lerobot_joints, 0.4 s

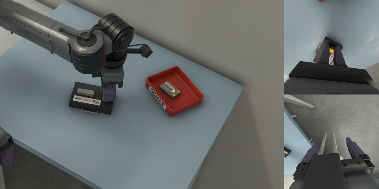R joints 17 -6 -53 93 30 -110 24, 386 69 148, 0 0 -100, 0 -100 0, 94. L joints 0 9 15 91 71 -99 145, 351 461 44, 0 0 -100, 78 -63 0, 18. Torso joints 548. Base. Camera 835 -160 975, -34 56 -76, 75 64 13
{"right_j1.pos": 16.9, "right_j2.pos": -5.8, "right_j3.pos": -52.8, "right_j4.pos": 92.6, "right_j5.pos": 30.2, "right_j6.pos": -110.0, "right_j7.pos": 23.6, "right_grip.pos": 100, "left_j1.pos": 0.2, "left_j2.pos": 8.7, "left_j3.pos": 15.3, "left_j4.pos": 90.5, "left_j5.pos": 70.8, "left_j6.pos": -98.9, "left_j7.pos": 145.0, "left_grip.pos": 19, "t1.pos": 547.7, "forward.pos": 0.0, "left.pos": 0.0, "turn_left.pos": 0.0}

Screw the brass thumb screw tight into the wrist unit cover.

{"right_j1.pos": 16.9, "right_j2.pos": -5.7, "right_j3.pos": -52.8, "right_j4.pos": 92.7, "right_j5.pos": 30.2, "right_j6.pos": -110.0, "right_j7.pos": 23.6, "right_grip.pos": 100, "left_j1.pos": 0.1, "left_j2.pos": 7.7, "left_j3.pos": 16.4, "left_j4.pos": 90.9, "left_j5.pos": 67.9, "left_j6.pos": -98.0, "left_j7.pos": 140.1, "left_grip.pos": 0, "t1.pos": 547.6, "forward.pos": 0.0, "left.pos": 0.0, "turn_left.pos": 0.0}
